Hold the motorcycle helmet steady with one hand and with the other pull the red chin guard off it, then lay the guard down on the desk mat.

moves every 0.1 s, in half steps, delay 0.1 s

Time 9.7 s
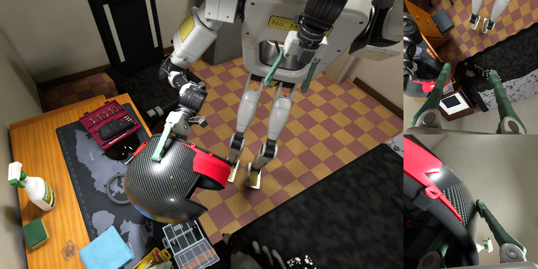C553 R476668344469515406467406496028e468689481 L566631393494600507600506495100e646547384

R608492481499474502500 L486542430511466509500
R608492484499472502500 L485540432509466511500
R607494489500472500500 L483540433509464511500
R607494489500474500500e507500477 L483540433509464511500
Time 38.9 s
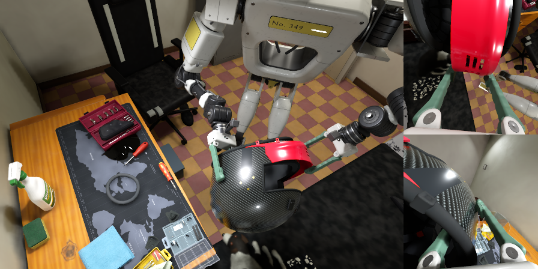C553 R525681340506510401415449490028e485698483 L597686365448585498484493599073e710599373

R497494500 L552470510e553486537
R499496502 L555466510e554482541
L556466508e550488540
R503494503498500493500 L546472508e541494535
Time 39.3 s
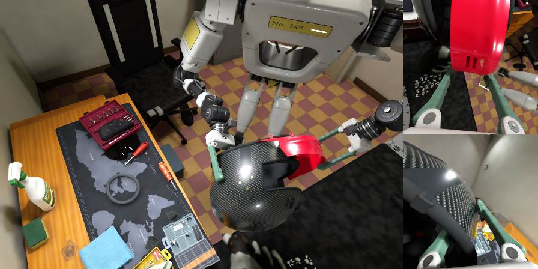C553 R524681339508510401414451488028e483698482 L608680367447585498485493599072e722597382

R502492501 L530478505e528492526
L515492505
L505498504
hold
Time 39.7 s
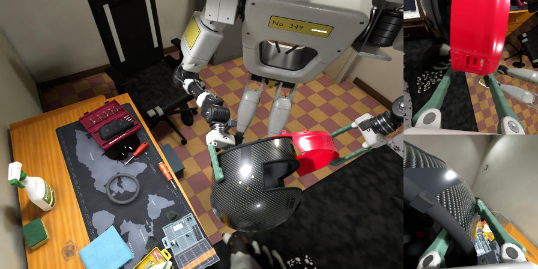C553 R524681339508510401414450488028e483698482 L614677368447585499485493599072e726596386

hold
R502494501497500495500
R500494503
R486502501498502493500
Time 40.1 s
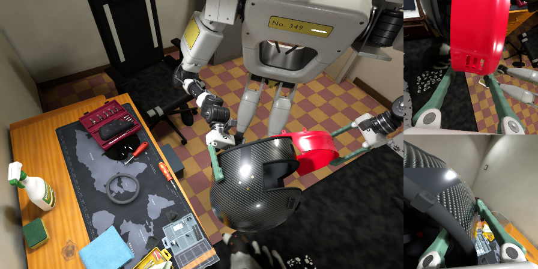C553 R524681339508509401414450488028e483698483 L614677368447585499485493599072e726596386

R466510497e495498512
R436516495500504497500e506504521
R412518496501508498500e524512528
R399510508503516503500e535516530
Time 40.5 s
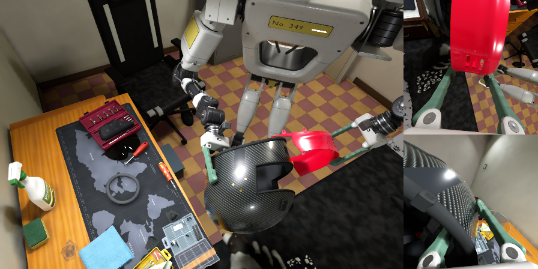C553 R514684338507510401415449489028e483698487 L614677368447585499485493599072e726596385

R398492521503524505500e524510528
R402476532505528507500e505502522 L502498501
R404468536505528507500e494498519
R402466538505526507500e494498516
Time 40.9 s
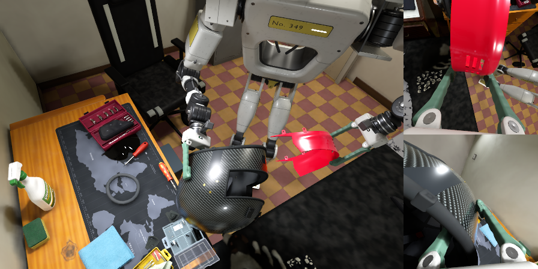C553 R492684343488515402420440500028e485699492 L614677368447585499485493599072e726596385

R402468538503526508500e495498512
R402468538503528508500e498500509
R402468538503528508500
R404470539502528510500
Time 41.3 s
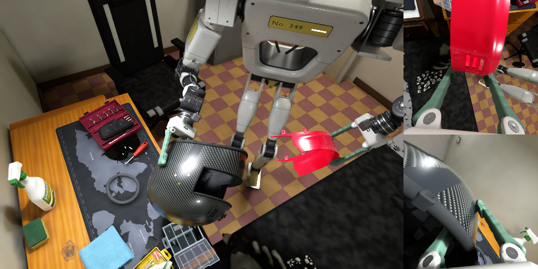C553 R470678351467518407429431512028e484699493 L613677368447585499485493599072e726596386

R403474540504528511500
R404478542504528511500e505502491
R404478542504530511500e500500487
R404482542505530512500e503502484
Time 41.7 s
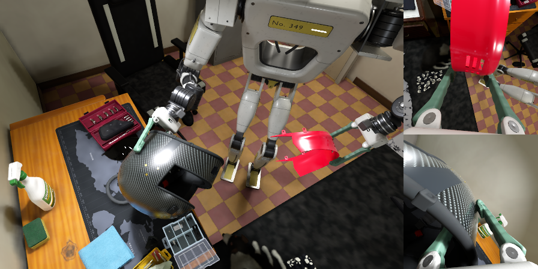C553 R448674359446518418442422521028e486699490 L613677368447585499485493599072e726596386

R404484542505530512500e503502484
R406486543504530514500e497502485
R407492542504530514500
R425516533502522510500
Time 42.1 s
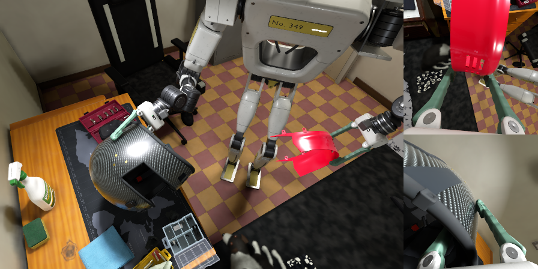C553 R427672368427514433458413527028e486699485 L613677368447585499485493599072e726596385

R448540521500514506500
R473554514
R488542508
R499522504
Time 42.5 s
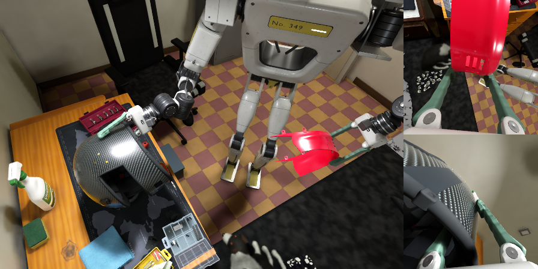C553 R416682372420512441465411529028e486699489 L613677368447585499485493599072e726596386

Re494498510
R503494500497500503500
hold
R502494501496500502500
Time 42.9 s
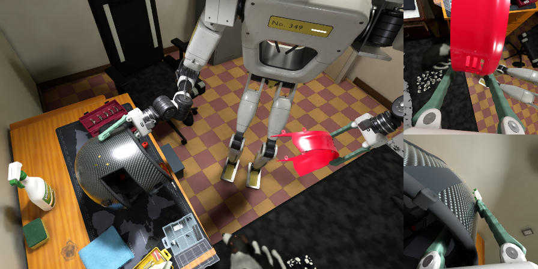C553 R416684373420512441466410528028e486699490 L613677368447585498485493599072e726596385

hold
R502492501496500502500
hold
hold
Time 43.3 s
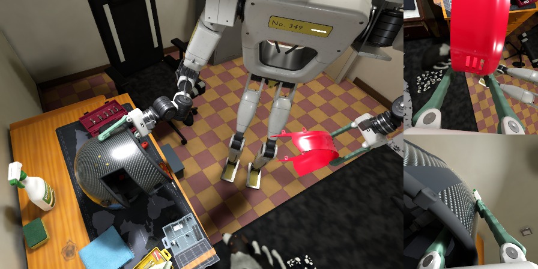C553 R416684373420511441467410529028e486699490 L613677368447585499485493599072e726596385

R504494501497500500500
R503494503
hold
R502494501
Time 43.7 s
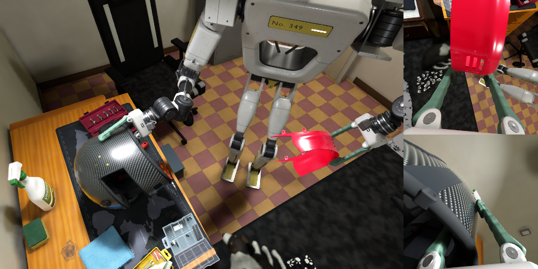C553 R416684373420510441467410529028e486699490 L613677368447585499485493599072e726596385

hold
hold
R502494501496500502500
hold
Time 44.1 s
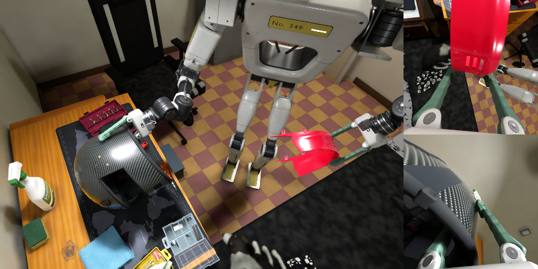C553 R416684373420510441467410529028e486699490 L613677368447585499485493599072e726596385

hold
hold
hold
hold
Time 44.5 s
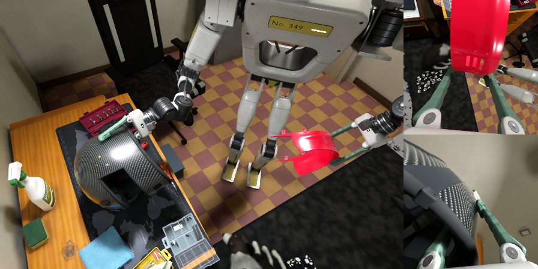C553 R416684373420510441468410529028e486699490 L613677368447585499485493599072e726596385

hold
hold
hold
hold
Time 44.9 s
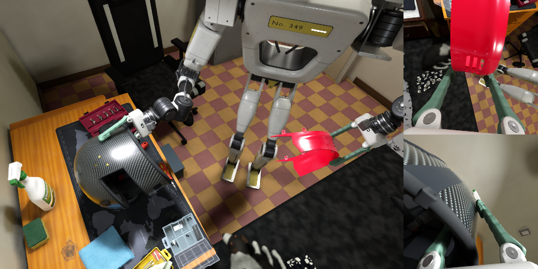C553 R416684373420510441468410529028e486699490 L613677368447585499485493599072e726596385

hold
hold
hold
hold
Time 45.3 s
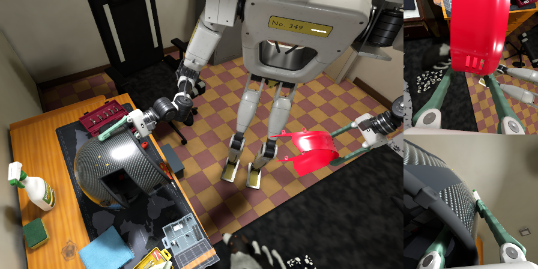C553 R416684373420510441468410529028e486699490 L613677368447585499485493599072e726596385

hold
hold
hold
hold
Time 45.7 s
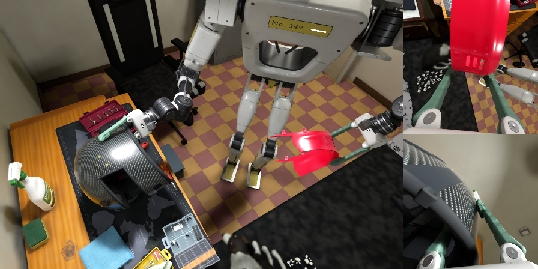C553 R416684373420510441468410529028e486699490 L613677368447585499485493599072e726596385

hold
hold
hold
hold
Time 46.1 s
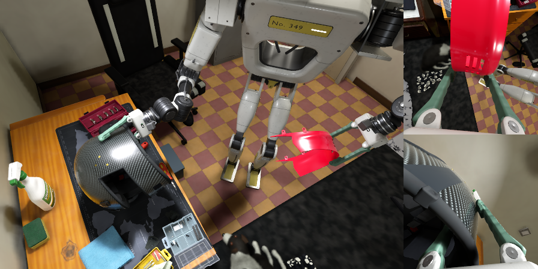C553 R416684373420510441468410529028e486699490 L613677368447585499485493599072e726596385

hold
hold
hold
hold
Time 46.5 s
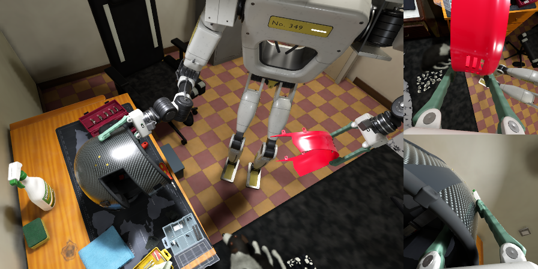C553 R416684373420510441468410529028e486699490 L613677368447585499485493599072e726596385

hold
hold
R504510501496498502500
R506528500
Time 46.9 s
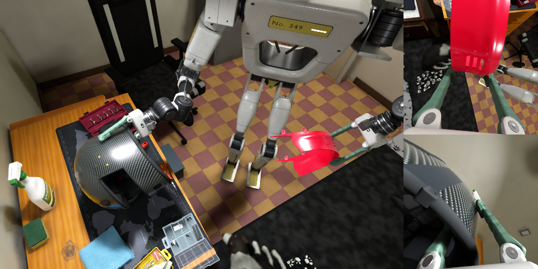C553 R416684373420509441468410529028e486699491 L613677368447585499485493599072e726596385

R504534501496498502500e498500514
R503524500
R502518501
R503514503
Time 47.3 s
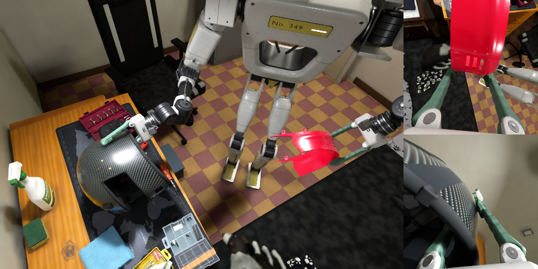C553 R416691372421508440469410530028e487700493 L613677368447585499485493599072e726596385

R502504501
R502502501500500500500
hold
hold
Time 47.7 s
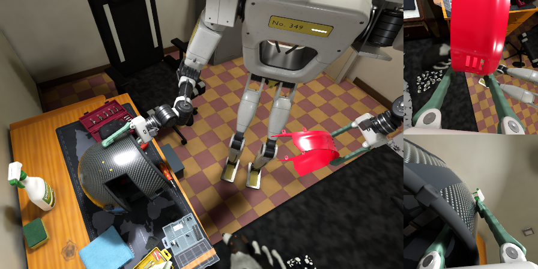C553 R417693372421507439469410530028e487700493 L614677368447585498485493599072e726596385

hold
hold
hold
hold
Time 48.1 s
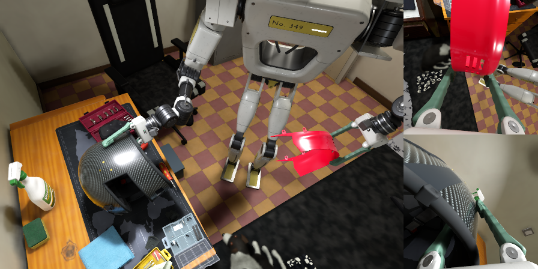C553 R417693373421507439469410530028e487700493 L614677368447585498485493599072e726596385

hold
hold
hold
hold
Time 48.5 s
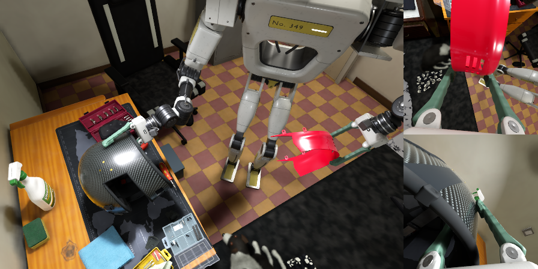C553 R417693373421507439469410530028e487700493 L614677368447585498485493599072e726596385

hold
hold
hold
hold
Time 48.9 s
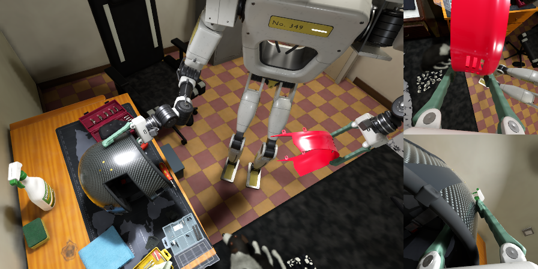C553 R417693373421507439469410530028e487700493 L614677368447585498485493599072e726596385

hold
hold
hold
hold
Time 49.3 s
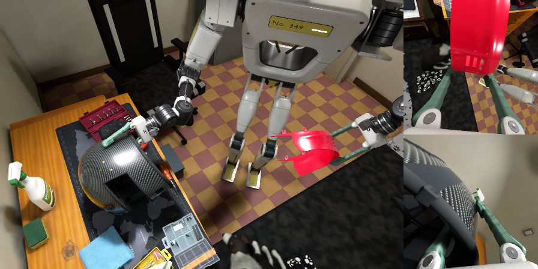C553 R417693373421507439469410530028e487700493 L614677368447585498485493599072e726596385

hold
hold
hold
hold
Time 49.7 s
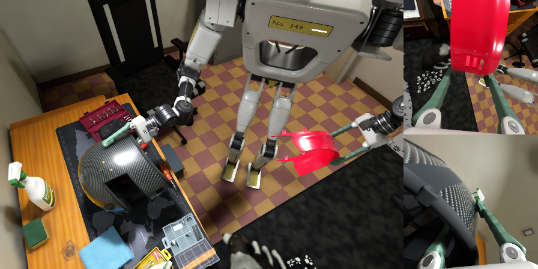C553 R417693373421507439469410530028e487700493 L614677368447585498485493599072e726596385

hold
hold
hold
hold
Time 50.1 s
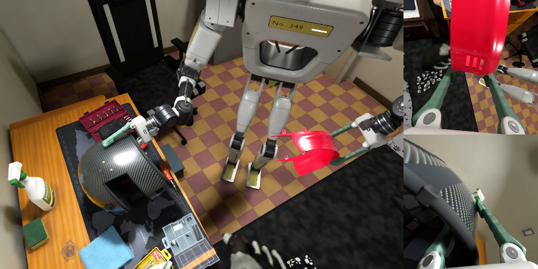C553 R417693373421507439469410530028e487700493 L614677368447585498485493599072e726596385

hold
hold
hold
hold
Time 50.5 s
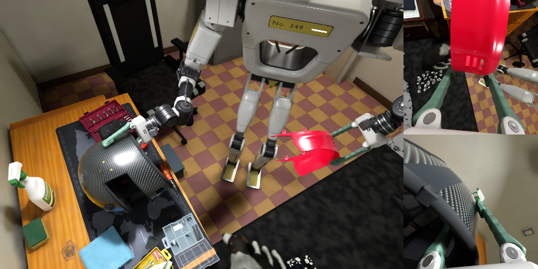C553 R417693373421507439469410530028e487700493 L614677368447585498485493599072e726596385

hold
hold
hold
hold
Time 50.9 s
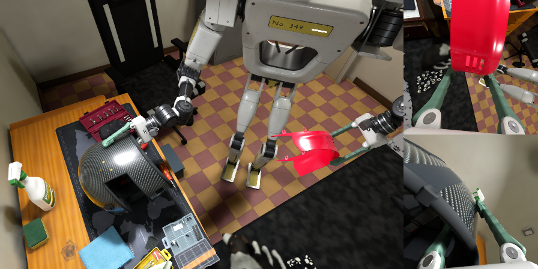C553 R417693373421507439469410530028e487700493 L614677368447585498485493599072e726596385

hold
R500500500500500500540 L486500498500502500500
R503498503500500500540 L469502497497506500500
R520496514500500500540 L450506494493512499500
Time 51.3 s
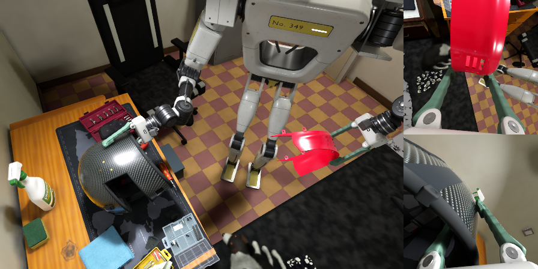C553 R417693373421507440469410530032e487700493 L612677368447585499487493599072e723596383

R539496531498500499540 L436506495492516501500
R562494547497500500534 L427506493490518499500
R579490559499500502500e544510553 L426506495490520499500e422488452
R586490565499498504500 L424506493490520499500
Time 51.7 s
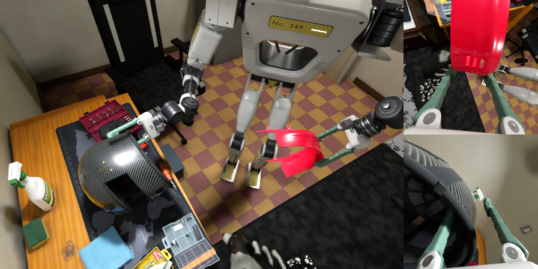C553 R427692380421507439469410530068e494702502 L598678366448585500499499600072e708594373

R585490567498496506500 L424506490492518501500
R584490568498492509500 L424506491492518501500
R586486565495490512474 L426506492490518499500
R591480557493486518500e517478588 L424506493490518499500e419492475
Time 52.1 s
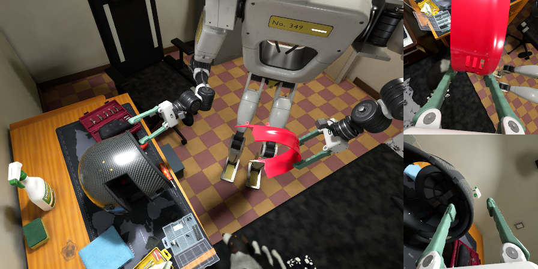C553 R445689395424503436471409529085e503701520 L581680364449586503514505599072e691593365

R596474542492480522500 L424506493490520499500
R597472519489476525500 L423506492490520499500
R597470501489474528500 L423508492490518499500
R596468489489474528500 L424508490490518502500
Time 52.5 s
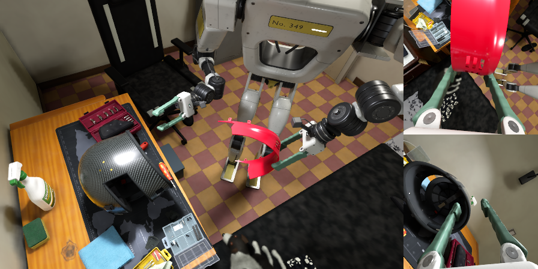C553 R466684402434488425481407532050e503696533 L565681363450587504528512595072e672592361

R595468487489474528500e473486516 L424506493490518502500
R594468488489472528500e467488511 L427506493490518499500
R593468490489472528500e466490506 L427506493490518499500
R593468490489474528500e466492500 L437506494492516501500
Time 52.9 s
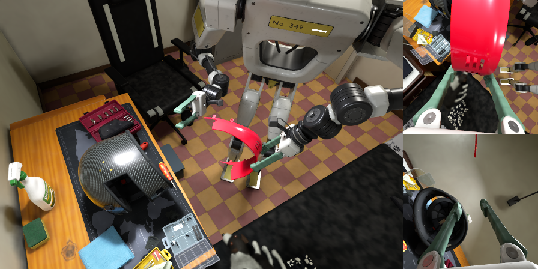C553 R486677400454471416494407536050e498693536 L548683361451587505541518589072e655593361

R594468488489474528500e464492493 L450504494494512500500
R590472490491474526500e464492490 L464504496494510500500
R580474492492476522500e464494487 L474502496
R561480494493482518500 L486500498499502502500
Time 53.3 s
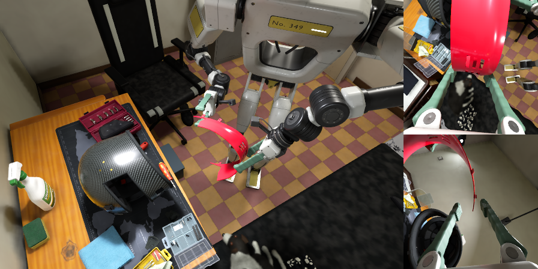C553 R505671398476459412504409542050e492692534 L538684360452588506549522584072e646593362

R541486495495486512500
R523494498498492506500
hold
R501500498
